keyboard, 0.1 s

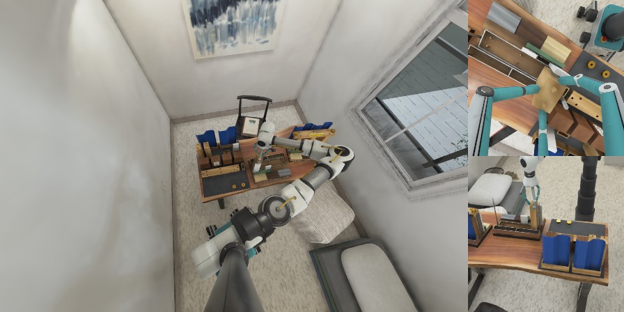R 185 1013 509, 0 100 -6, -98 -1 -22, 46, tips 0 -19 196, 33 11 198, -32 11 199. Base. Camera 2012, 0 89 45, 100 0 0

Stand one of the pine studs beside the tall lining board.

> f2 x15
